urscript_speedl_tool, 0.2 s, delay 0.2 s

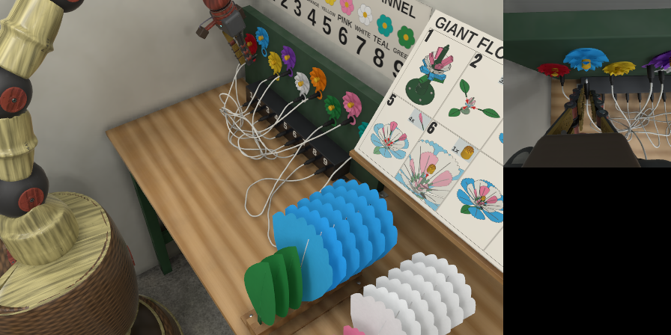R -43 742 1206, 30 93 19, 56 -1 -83, 10. Camera 919, -3 71 71, 100 4 0

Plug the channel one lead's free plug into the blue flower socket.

speedl(in_tool([0.031, -0.001, 0.011, 0.00, 0.00, 0.00]), a=5)
rq_move(239)
